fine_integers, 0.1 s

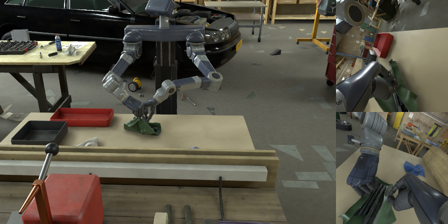R 588 -112 941, -26 8 -96, 27 96 1, 0, tips 15 40 123, 16 54 124, 7 45 63, -11 43 56, -22 42 51. L 513 -81 878, 40 -14 -90, 30 95 -1, 0, tips 14 -36 124, 24 -45 124, 6 -46 125, -10 -43 56, -22 -41 51. Base. Camera 2239 151 1744, -90 -5 -43, -6 100 -1
58844,-11237,94147,-3852,-28442,-610,0,1502,4033,12283,1642,5436,12419,686,4511,6299,-1058,4317,5570,-2223,4168,5074,51251,-8137,87824,4077,26740,-1088,0,1409,-3605,12378,2382,-4530,12401,628,-4600,12475,-996,-4320,5609,-2182,-4141,5107,0,0,0

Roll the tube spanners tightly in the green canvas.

58832,-11246,94152,-3851,-28436,-600,0,1850,6397,11190,2125,3099,11210,678,4445,6365,-1079,4341,5537,-2185,4165,5075,51516,-8179,88058,4056,26676,-1147,0,1783,-6395,11159,1850,-3332,11788,421,-3343,11737,-1008,-4345,5598,-2143,-4140,5102,-9,-1,0
